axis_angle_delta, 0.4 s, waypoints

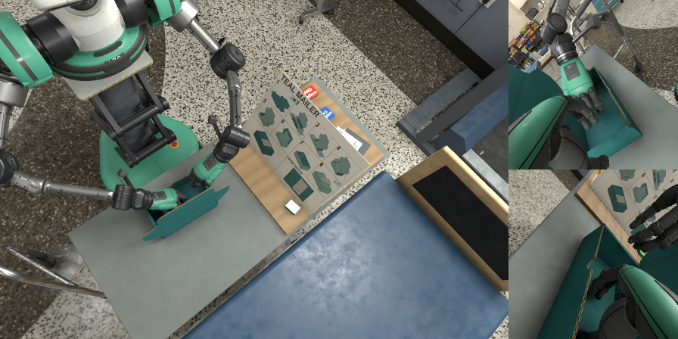R 511 -111 18, 23 -1 -97, 21 98 3, 51, tips 14 12 124, 23 77 125, 6 79 126, -10 40 66, -21 39 59. L 520 30 106, 4 -1 -100, 9 100 -1, 47, tips 15 -17 124, 24 -80 125, 6 -79 125, -10 -40 62, -21 -39 56. Base. Camera 842 -184 1141, -21 32 -92, 64 76 12

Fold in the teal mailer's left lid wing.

right position: 0.0 -0.2 -1.5; rotation: 0.26 0.90 0.35 0.6; gripper: 3.5; thumb: 0.3 0.6 0.1; index: 0.1 0.3 0.1; middle: 0.0 0.0 -0.1; ring: 0.0 0.0 0.0; little: 0.0 0.0 0.0
left position: 0.3 4.0 1.5; rotation: -0.17 0.59 0.79 35.3; gripper: 4.9; thumb: 0.0 0.2 0.0; index: 0.0 0.1 0.0; middle: 0.0 0.0 0.0; ring: 0.0 0.0 0.3; little: 0.0 0.0 0.2
base: 0.0 0.0 0.0
